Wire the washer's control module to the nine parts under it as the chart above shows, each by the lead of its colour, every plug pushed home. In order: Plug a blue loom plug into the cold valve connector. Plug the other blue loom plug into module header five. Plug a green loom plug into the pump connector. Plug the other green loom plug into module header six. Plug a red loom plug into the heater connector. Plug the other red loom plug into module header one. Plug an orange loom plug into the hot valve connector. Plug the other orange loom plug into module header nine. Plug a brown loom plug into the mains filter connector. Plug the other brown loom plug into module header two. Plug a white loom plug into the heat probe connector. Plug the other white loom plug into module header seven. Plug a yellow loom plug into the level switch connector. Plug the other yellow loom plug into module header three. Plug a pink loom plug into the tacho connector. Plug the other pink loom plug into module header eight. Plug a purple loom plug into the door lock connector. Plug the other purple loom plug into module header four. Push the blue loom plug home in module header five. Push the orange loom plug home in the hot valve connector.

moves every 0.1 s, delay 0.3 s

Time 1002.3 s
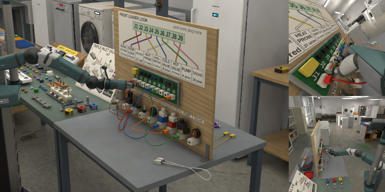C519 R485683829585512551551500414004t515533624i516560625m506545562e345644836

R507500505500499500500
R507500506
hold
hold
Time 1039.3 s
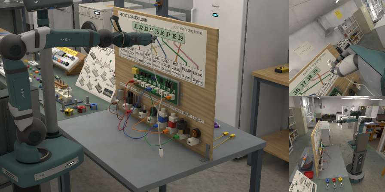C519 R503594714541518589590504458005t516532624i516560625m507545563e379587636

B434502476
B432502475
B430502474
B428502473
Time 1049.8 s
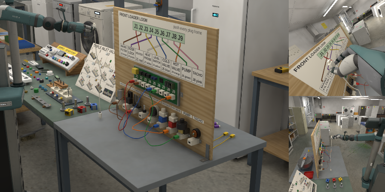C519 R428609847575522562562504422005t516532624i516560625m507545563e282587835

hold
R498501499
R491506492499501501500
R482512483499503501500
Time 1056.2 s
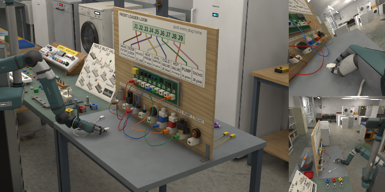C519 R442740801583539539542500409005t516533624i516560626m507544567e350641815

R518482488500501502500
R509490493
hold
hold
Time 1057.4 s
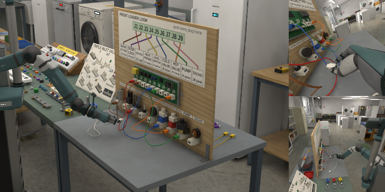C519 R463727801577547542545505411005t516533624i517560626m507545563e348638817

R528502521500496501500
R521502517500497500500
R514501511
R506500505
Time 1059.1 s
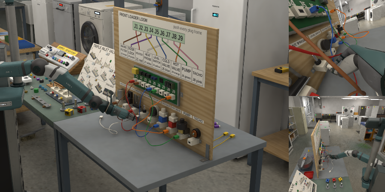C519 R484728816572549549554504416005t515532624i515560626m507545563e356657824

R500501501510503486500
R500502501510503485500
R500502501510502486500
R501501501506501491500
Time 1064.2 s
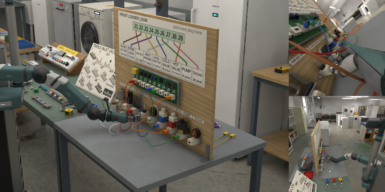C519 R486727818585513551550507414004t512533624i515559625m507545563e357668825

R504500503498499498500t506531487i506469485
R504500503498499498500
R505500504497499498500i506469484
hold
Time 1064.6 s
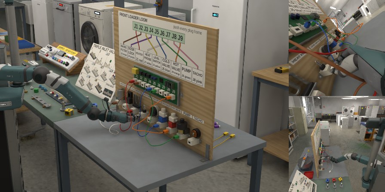C519 R486727818585512551550506414004t512533624i515559625m507545562e357669825

R505500504
R506500505
hold
R506501505
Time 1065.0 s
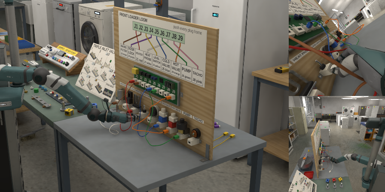C519 R486727818585512551551502414004t512534624i516559625m507545562e357670825

R506501506499499499500
hold
hold
R506500506498499499500t507536482i507463479
R506500506497499498500t507538481i507462478
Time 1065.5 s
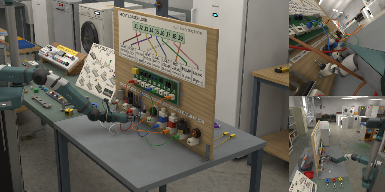C519 R486727818585512551551501414004t513534624i516560625m507545562e357671825

R507501506497499498500i508462478
R507501507497499498500
R508501507
hold
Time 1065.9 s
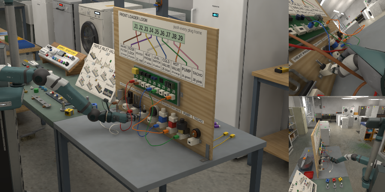C519 R486727818585512551551499414003t513534623i516560625m507545562e357672825

R509502507
R509502508
hold
hold
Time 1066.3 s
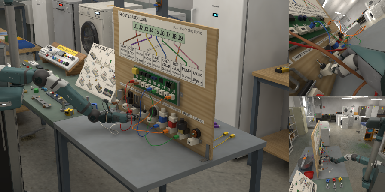C519 R487727818586512550551496414003t513534624i516559625m507545562e357673825

R504501505
hold
hold
hold
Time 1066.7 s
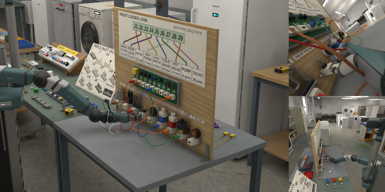C519 R488727819585512551552496414003t514534624i516560625m507545562e357675825

R503500504
hold
R503499504
hold
R503499504
hold
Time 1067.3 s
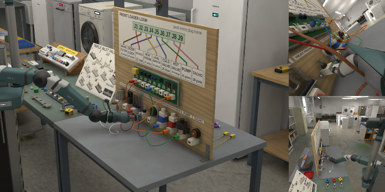C519 R488727819585512551552496414004t514534624i516559625m507545562e357674825

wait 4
R503498504
R503497503
R503497503
R503496503
hold
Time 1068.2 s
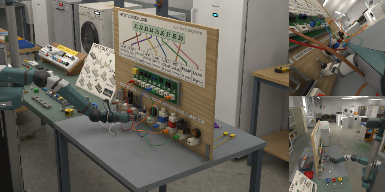C519 R488727819585512551552496414004t513534624i516559625m507545562e357674825

hold
R502497504501500500500t508540479i509460476
R502497504503500501500t508541478i509459475
R503497504503500501500i509458474
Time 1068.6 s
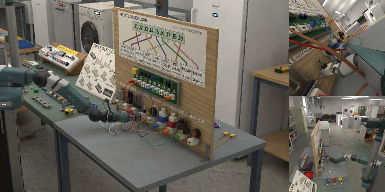C519 R488727819585513551552496414004t513534624i516559625m507545562e357673825

R503497504503500501500
R504497505
Rt509541477
R504497505
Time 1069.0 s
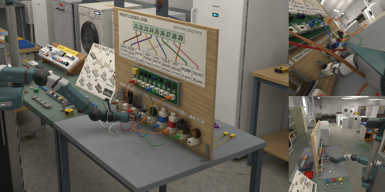C519 R488727819585512551551500414003t512534624i516560625m507545562e357672825

R505497505
hold
hold
Rt510543476i510456472
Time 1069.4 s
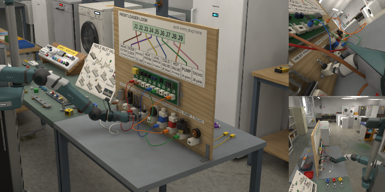C519 R488727819585512551551502414003t512534623i516560626m507545562e357672825

Rt510544474i510455470
R505498505
Rt510545474
R506498506500499500500
hold
R507499506501499500500
hold
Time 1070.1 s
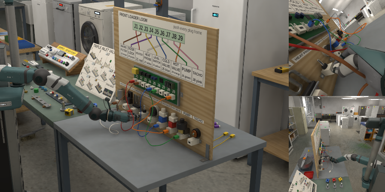C519 R488727820585512551551502414003t511535623i516560626m507545562e357672825

hold
R508499506t511544474i511453469
hold
R508499507
hold
R509499507
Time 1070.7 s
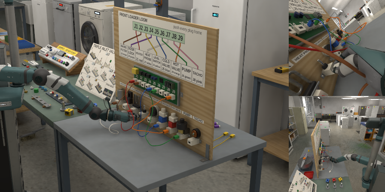C519 R488727820585513551551504414002t511536623i516561626m507545562e357672825

R509499508
hold
hold
R508500508501499500500
R507500507502499501500
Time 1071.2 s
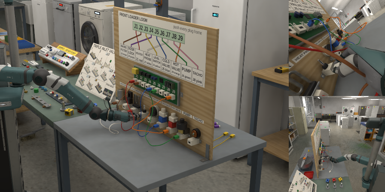C519 R488726820585513551551504414002t511536623i515561626m507545562e357672826

R506500506503500501500
R506501506503500501500
R507501506
R508501507
R509501508500499500500
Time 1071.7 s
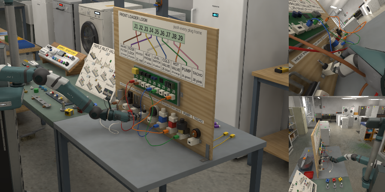C519 R488726820585512552551507414002t510536623i515561626m507545562e357671826

R509501509
hold
hold
R508501507t510539478i509456473
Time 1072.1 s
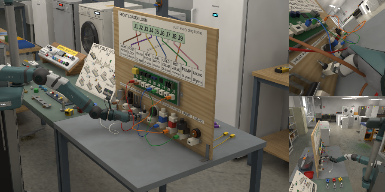C519 R488727820585512552551509414002t510536623i516561626m507545562e357671826

R507501505499499499500t510536482i509460478
R505501504t509533484i508462480
R504501504499500499500t509532486i507464482
R503501503499500499500t508530486i507465483
R502501503499500499500t508530487i507466484
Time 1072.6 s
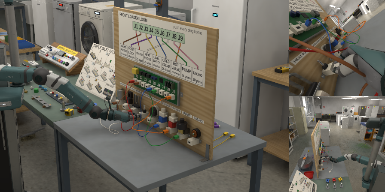C519 R488727820585513552551509414002t510536623i516561626m507545562e357671826

R502501503i506467484
Rt507529488
Ri506468485
Rt507529488
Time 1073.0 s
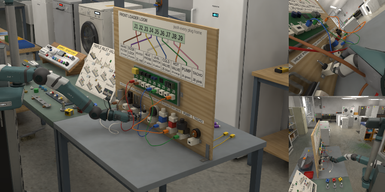C519 R488727820585512551551507414003t511535623i516560626m507545562e357671825

Rt507527489i505470486
R502500503t506524491i504473488
R501500502499500499500t506522492i504475490
R501500502498500499500t506520493i504477491
Rt505519494
R501499502i499480492
R502499498t504513496i495500500
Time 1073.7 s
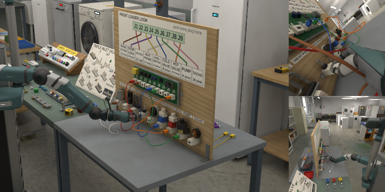C519 R488727820585512551551506414004t512534624i517560626m507545563e357671825

hold
Ri498498499
R502502498500500500500i500497499
hold
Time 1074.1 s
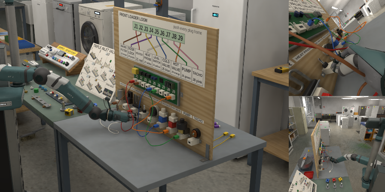C519 R488727821585513552551505414000t512539623i521544621m507545563e357671826

R501502498
hold
hold
R500501500
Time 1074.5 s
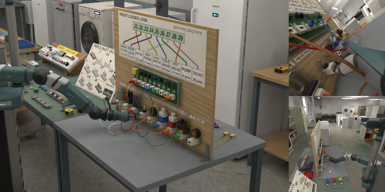C519 R488726821585512552551504414000t511538623i519543621m507545563e357671826

hold
hold
R501500498
Rt506513496i500497499
hold
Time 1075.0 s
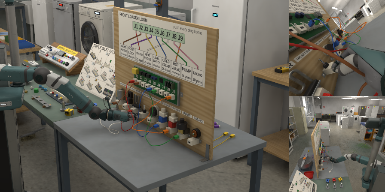C519 R488726821585512552552504414000t511539623i519543621m507545563e357670826

hold
R499499500t506498501i499507504m499498511
R497498500
R497497500i499505503
R498498500t501491501i498513501m500501504
R499498500t501486500i498520500
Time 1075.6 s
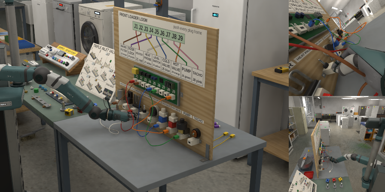C519 R487726821585512552552505414000t511540623i518544622m507544565e357669826

R499499499t500488500
R498500498
R498500496
R497500493500501500500
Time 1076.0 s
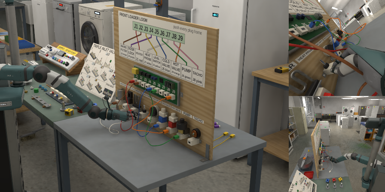C519 R487725821585512552552504414005t515531624i516558625m506544574e357667826

R496501493
hold
R499500499
hold
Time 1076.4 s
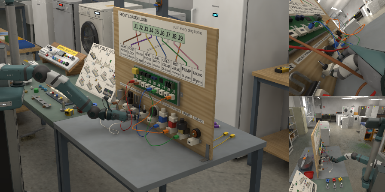C519 R486725819585512551551504414018t515524624i515569625m506544575e357666825

hold
R500502498498500499500
R500505497496500498500
R500507497497500498500
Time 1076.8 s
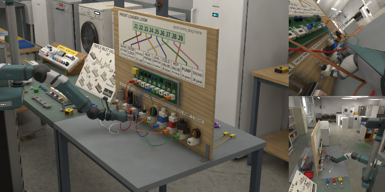C519 R485725818585512551550504414018t515524624i515570625m506544575e357666825

R500505497
R500504497
hold
R500501499500500500500
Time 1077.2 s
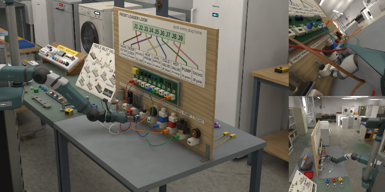C519 R485727817586513550550500414018t515524624i515570625m506544575e357669824

hold
hold
hold
R490501496500501500500
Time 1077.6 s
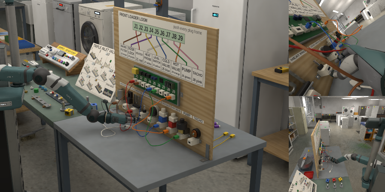C519 R485729817586513550550500413018t515524624i515570625m506544575e357670824

R480503492499501502500
R476506492496501507500
R477509495492500513500
R480510500489498517500
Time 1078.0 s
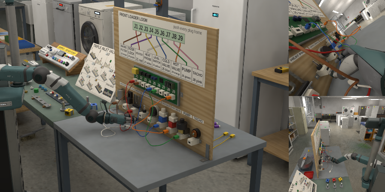C519 R482729815586513549549500413018t515524624i515570625m506544575e357669824

R484509503488496519500
R490507503491496516500i499501501
R494505502494497511500i499500500
hold
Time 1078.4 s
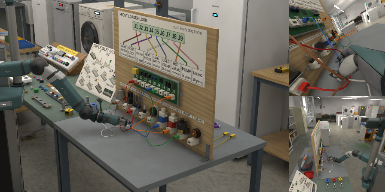C519 R473734814581536547551499414018t515524624i515570625m506544575e355656822

hold
hold
hold
hold
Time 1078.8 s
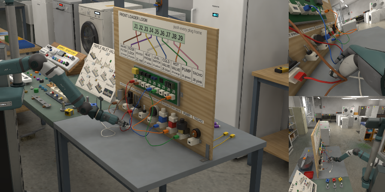C519 R470736814573550547554500416018t515524624i515570625m506544575e354650822

hold
R502508502
R504516503500499500500
R504518503
R503514503
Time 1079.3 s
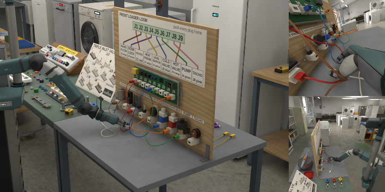C519 R471736814573550547554500416018t515524624i515570625m506544575e354650822

R502507502
hold
R500500500
hold
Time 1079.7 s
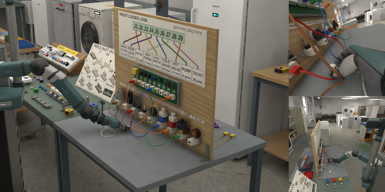C519 R472743816573550547555500416018t515524624i515570625m506544575e355657823

Rt500504500i500495500
hold
Rt500504500
Rt500504500i501495500
Ri501495500
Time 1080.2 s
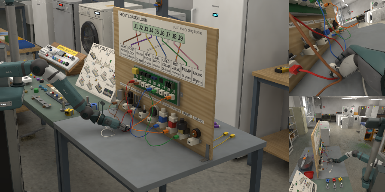C519 R472743816573550547555500416016t515525624i515568625m506544575e356657823

Rt500503500
Rt500503500i500495500
Rt500504500i500496500
Ri500495500
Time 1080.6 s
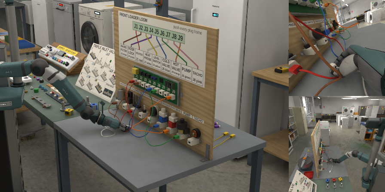C519 R472743816573550547555500416008t515530624i516562625m506544575e356657823

Rt500501499i501497499
Rt500506499i501493498m500499498
Rt501511497i502489496m500500497
Rt501512497i502489496
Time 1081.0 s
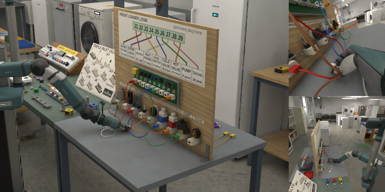C519 R472743816573550547555500416005t515532624i516559626m506544575e356657823

Rm500500497
Rm500500497
Rm500500497
Rm500500497
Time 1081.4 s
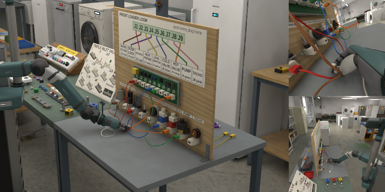C519 R472743816573550547555500416003t515533624i516557625m506544572e356657823

R500499500498499500500
R500497500491496499500m500500497
R501495501483493497500
R501494501480492496500
R501494502479492496500m500500497
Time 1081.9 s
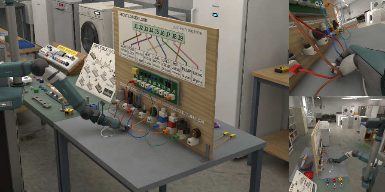C519 R472743816572550547555499416003t515533624i517557625m506544569e356657823

R501495502478493496500
R501496503478493496500
R501499503479494496500m500501498
R500500503479494496500
